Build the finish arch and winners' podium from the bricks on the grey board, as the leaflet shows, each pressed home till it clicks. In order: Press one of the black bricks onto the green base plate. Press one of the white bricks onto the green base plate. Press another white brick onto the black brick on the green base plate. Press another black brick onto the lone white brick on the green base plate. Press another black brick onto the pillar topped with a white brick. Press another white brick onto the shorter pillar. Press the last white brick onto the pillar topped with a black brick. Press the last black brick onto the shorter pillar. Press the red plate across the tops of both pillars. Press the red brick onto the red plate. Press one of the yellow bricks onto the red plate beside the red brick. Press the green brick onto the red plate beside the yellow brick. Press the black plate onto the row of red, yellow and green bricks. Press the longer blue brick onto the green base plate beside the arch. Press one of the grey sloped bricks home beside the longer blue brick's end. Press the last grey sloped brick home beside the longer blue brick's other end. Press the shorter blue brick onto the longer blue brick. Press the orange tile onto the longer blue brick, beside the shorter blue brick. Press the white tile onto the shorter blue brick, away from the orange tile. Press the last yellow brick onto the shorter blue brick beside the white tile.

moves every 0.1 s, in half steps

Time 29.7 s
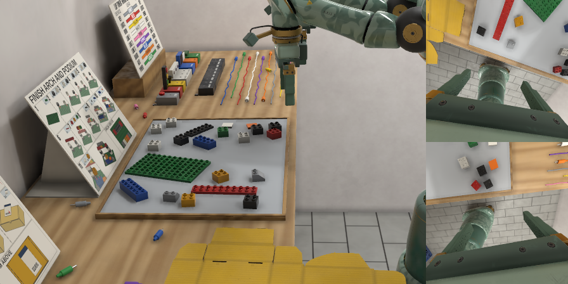C522 R562628718501600500501500600110e625591691 L542623618501600500501500600110e604579585

hold
L500498500e493498488
Le479494465
L500500500e471490450
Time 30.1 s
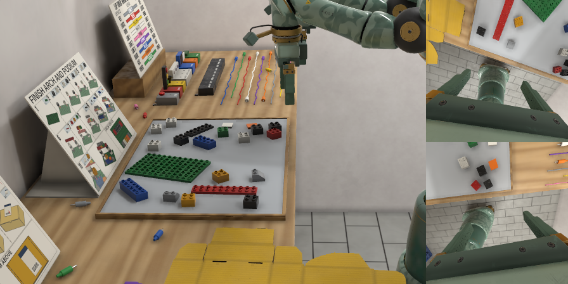C522 R562628718501600500501500600110e625590691 L542623618501600499501501600110e602578582

R501498498 L502500501e467484448
Le465478449
Le464474451
L502500501503502499500e462470455
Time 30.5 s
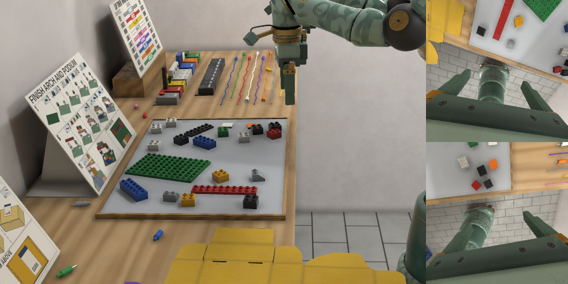C522 R562628718501600500501500600110e625590691 L542623618501600499501501600110e595574571

L504498497e466468456
L511490478e483482454
L519480456
L530472435
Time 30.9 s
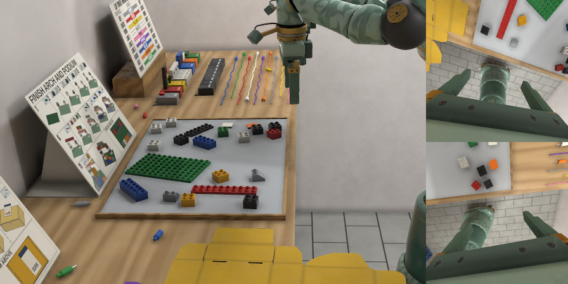C522 R562628718501600500501500600110e625590691 L545620612501600500501500600110e592570560

L537466416
L541464409
L541464407
L541464407498500499500
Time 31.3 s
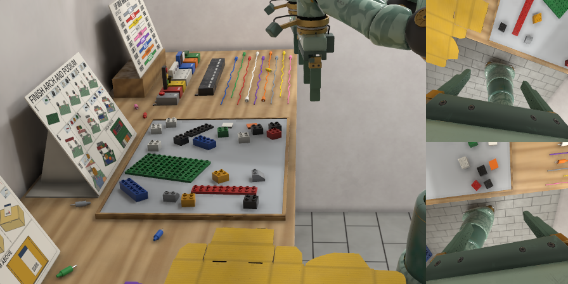C522 R562628718501600500501500600110e625590691 L552613595500600501501499600110e598569539

L541464407
L543464408e539470412
L543462408e546466416
L541464407e549460419
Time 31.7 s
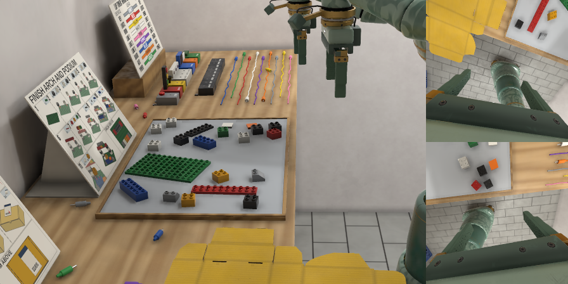C522 R562628718501600500501500600110e625591691 L562605575500600500501500600110e607563520

L540464406e554452422
L541464407e559446424
L541464411e562442433
L533472429
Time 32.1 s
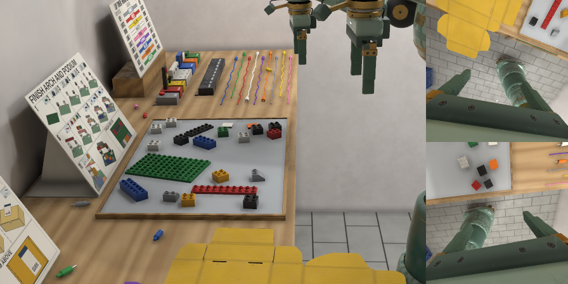C522 R562628718501600500501500600110e625591691 L572596553500600500501500600110e620551503

L523478449
L511488474
L503496490
L501500498498500499500
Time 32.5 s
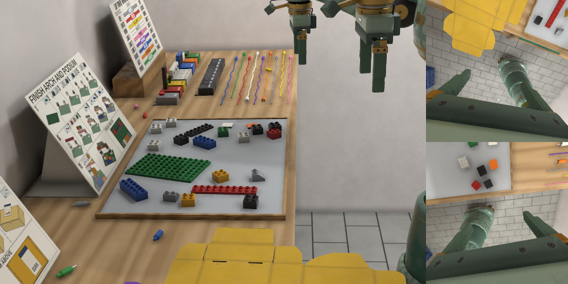C522 R562628718501600500501500600110e625591691 L574594548501600500501500600110e626546499

hold
hold
L500498500
B502500502
B506501506
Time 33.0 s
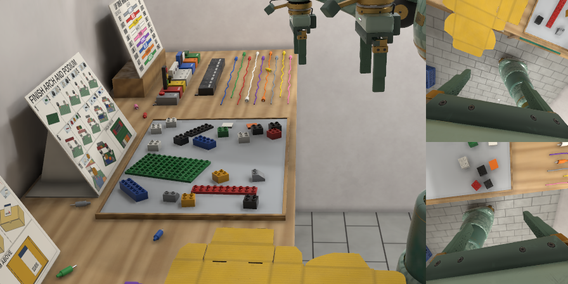C522 R562628718501600500501500600110e625591691 L574594548501600500501500600110e625546499

B510502511
B514503515
B518503519
B521504523
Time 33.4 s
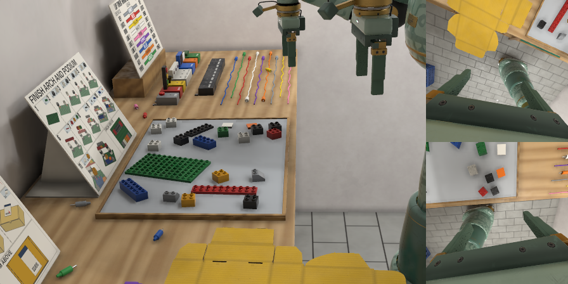C522 R551628713501600500496500600110e616591689 L571594543501600500496500600110e625546496

B524505526
B526505529
B529505531
B530506533
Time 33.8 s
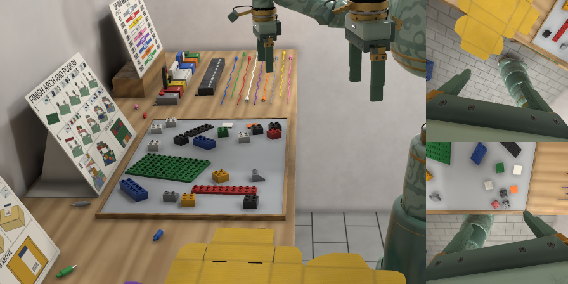C522 R533628701501600500487500599110e599591683 L568594534501600500488500599110e625546492

B531507534
B532506534
B531506533
B530506533
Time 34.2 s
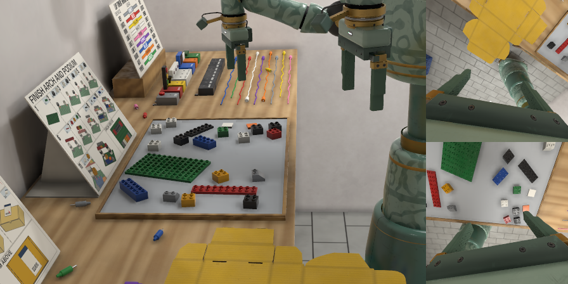C522 R512628685501600500477500597110e580590674 L564594523501600500478500597110e626546487

B528506531
B527505529
B524505526
B522504524
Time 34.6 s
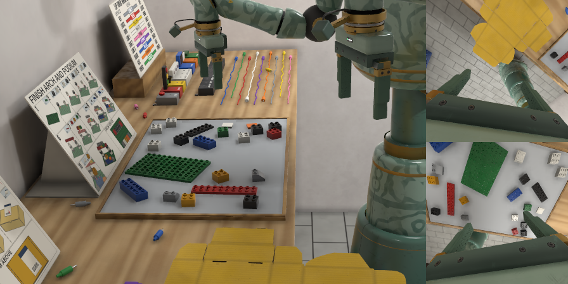C522 R496628670501600500468500595110e565590665 L562594513501600500469500595110e627546483

B518503519
B515503515
B511502512
B506501507
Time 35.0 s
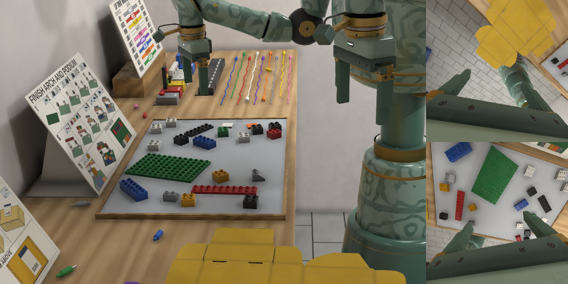C522 R487628661501600500464500593110e557590659 L561594507501600500464500593110e627546480

hold
hold
hold
hold
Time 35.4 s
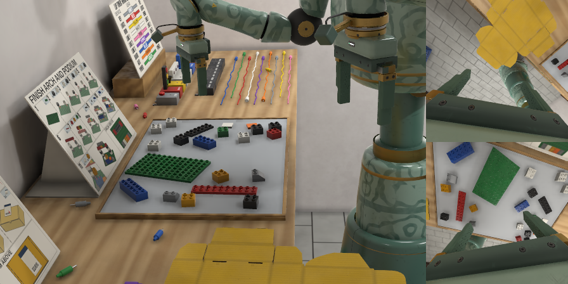C522 R487628660501600500463500593110e556591658 L561594507501600500464500593110e627546480

hold
hold
hold
hold
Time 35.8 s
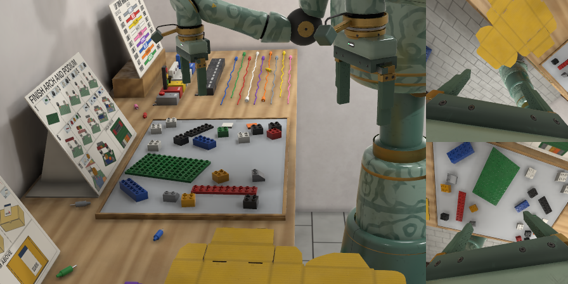C522 R487628660501600500463500593110e556591659 L561594507501600500464500593110e627546480

R501500503502500501500
R502502510505498503500
R504504520510496503500
R505506531515494505500
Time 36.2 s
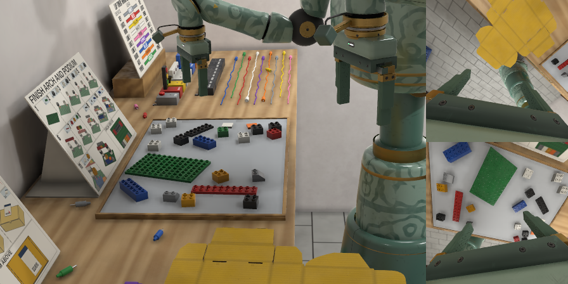C522 R487628662499600504462496592110e557591659 L561594507501600500464500593110e627546480

R507506541520492505500
R507506548525490508500
R507504555530486511500
R508500560532484511500
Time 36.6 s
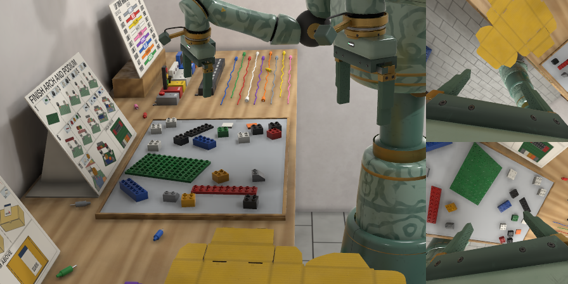C522 R488630672492597522455477586110e563592661 L561594507501600500464500593110e627546480

R508494566536482513500
R504486569542480514500
R500476567546476516500
R500468563547472518500e557504526
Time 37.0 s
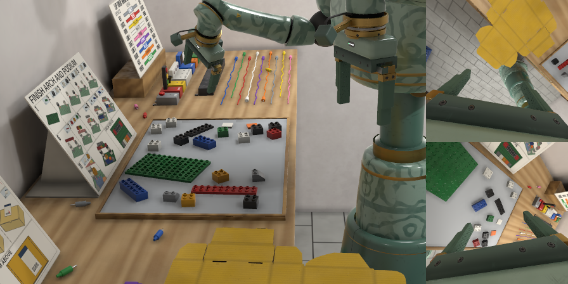C522 R489628685479587544448452571110e572594666 L561594507501600500464500593110e627546480

R498458555547468518500e560502523
R495446547550464520500e563498526
R490434533552460521500e565494530
R488426516552456521500e567490531
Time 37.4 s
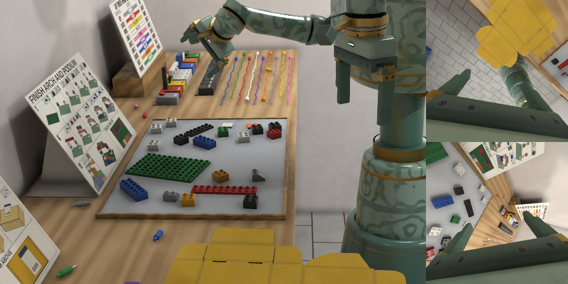C522 R488617696453562562444424533110e586594672 L561594507501600500464500593110e627546480

R487418500552450521500e566486533
R487412489555448520500e565484536
R485404481562446519500e556480541
R481398480573444516500e544478546
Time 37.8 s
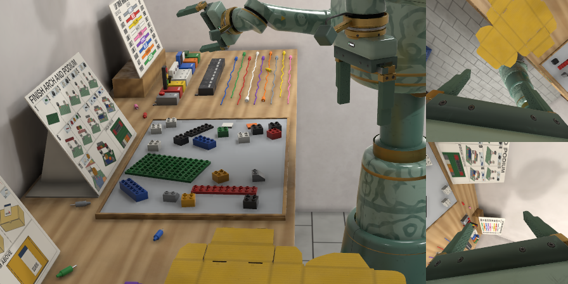C522 R484596695419523553457414472110e599590680 L561594507501600500464500593110e627546480

R480398477581446511500e533478550
R481400471591448509500e523478554
R485410457598448510500e518476554
R497426443600448509500e516474553
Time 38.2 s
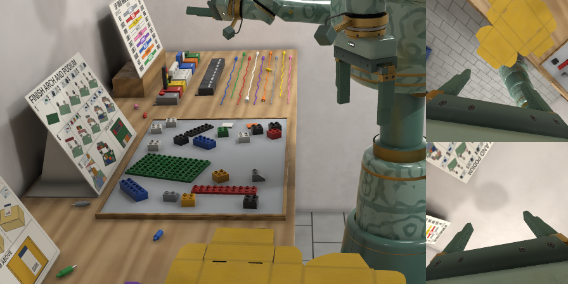C522 R481577689403493525483444419110e604585692 L561594507501600500464500593110e627546480

R509448433601448507500e516472550
R517472428598448506500e512470548
R528498429591448500500e512470544
R538524441580448495500e511470541
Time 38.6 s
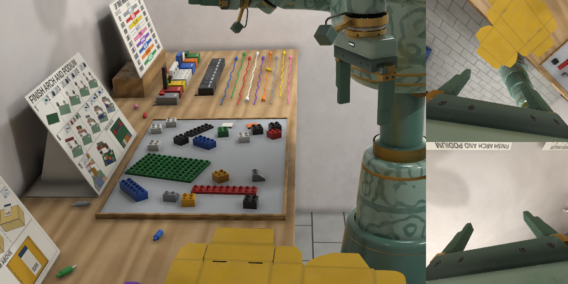C522 R485569672405490470528521406110e607578702 L561594507501600500464500593110e628546480

R547542454568448489500e512468539
R556560472557452479500e513468537
R563570491552458472500e512468535
R568576507552460467500e510466534
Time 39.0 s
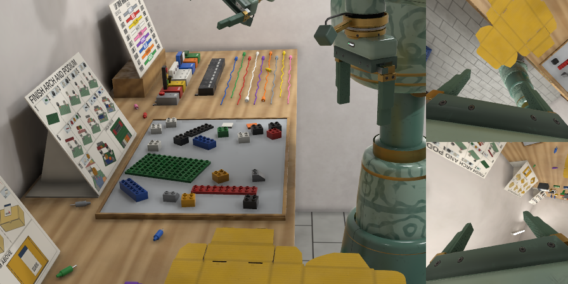C522 R498582665424523439562552441110e611571710 L561594507501600500464500593110e627546480

R571574524550466467500e508464533
R572572540549470464500e507468530
R573566551547474463500e504470529
R572558562546478465500e504466529
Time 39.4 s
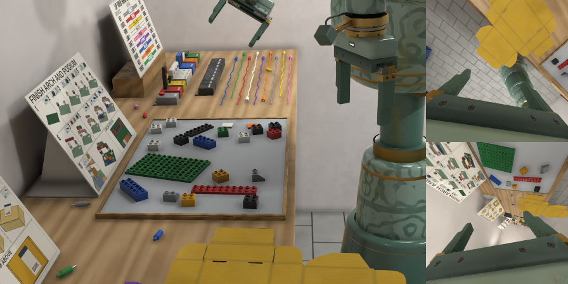C522 R514597673450562440585548478110e613564716 L561594507501600500464500593110e627546480

R568548571547480468500e503468526
R565538577546482469500e500472522
R560528578544486470500e498474521
R552518579540490473500e497476521
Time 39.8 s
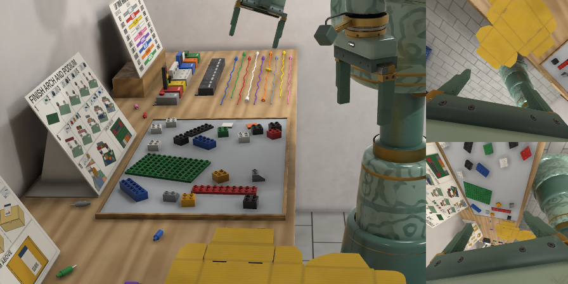C522 R528606689474588460595530505110e614558721 L561594507501600500464500593110e627546480

R547510577537492476500e497476519
R541504571536492477500e496478518
R535498564531494482500e496480513
R528494556526496484500e498484513
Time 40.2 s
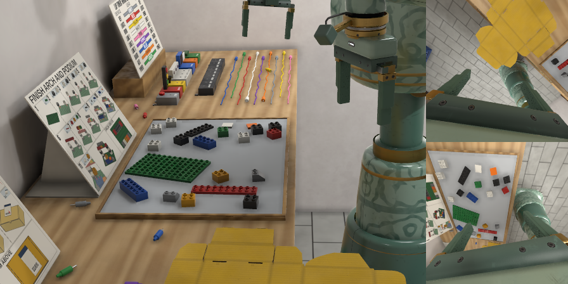C522 R537607703490598482598513516110e614553724 L561594507501600500464500593110e628546480

R524492547522496486500e497488510
R517492537518496491500e498488508
R513494529514498494500e497492505
R508496520509500495500e498496504
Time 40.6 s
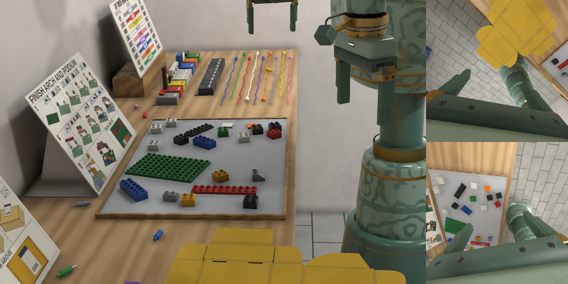C522 R542606712498600497598502521110e614551726 L561594507501600500464500593110e627546480

R502498510505500498500e496498503
R501498503e497498501
hold
hold
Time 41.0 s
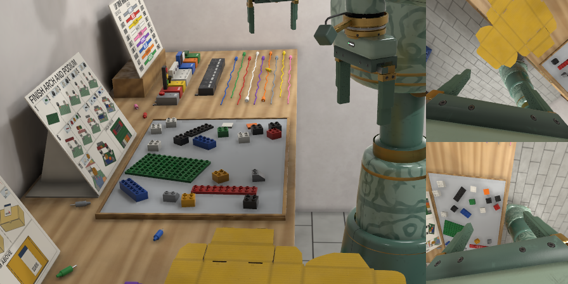C522 R542605714500600500598500521110e614551726 L561594507501600500464500593110e628546480

R500500500
R500506500e497490510 L500504500
R500514500e495482520 L500514500e497496492
R500524500e493492519 L500526500e496498489
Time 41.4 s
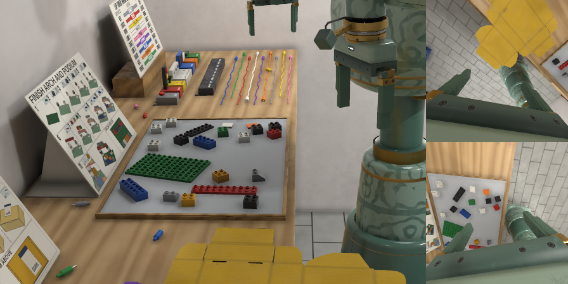C522 R542608714500600500598500521110e613549728 L561597507501600500464501593110e627546479

R498534499e495514511 L500534500e498512490
R500544500e497536501 L500544500e499526493
R500552500e500548496 L500552500e498532495
R500552500e500548496 L500552500e497536496
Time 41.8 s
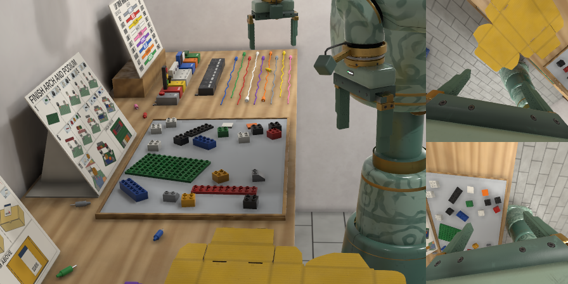C522 R542618714500600500598500521110e613555729 L561607507501600500464500593110e627551478

R500548500e500546496 L500548500e497536496
R500544500e499544497 L500544500e497536496
R500542500e499542497 L500542500e497536496
R502546501e500544496 L502546501e497538496
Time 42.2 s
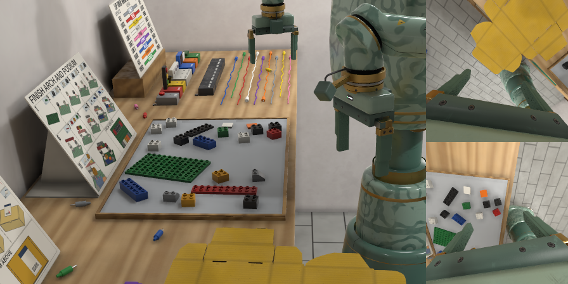C522 R542629714500600500598500521110e613565728 L561617507501600500464501593110e626559477

R502546501e500544496 L500544500e497538496
R500542500e497542496 L500544500e497538496
R500544500e497542496 L500546500e497540496
R500546500e498542495 L500546500e497540496
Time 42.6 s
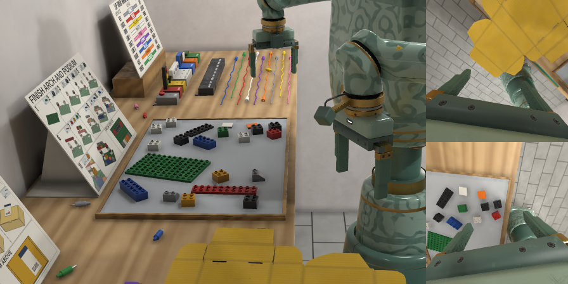C522 R542639714500600500598500521110e613574727 L561628507501600500464501593110e626567476

R500546500e498544495 L500544500e497540496
R500542500501500498500e498542495 L500542500e497538496
R500538500e498538495 L500540500e497534496
R500536500500500500500e501532494 L500536500e497532496
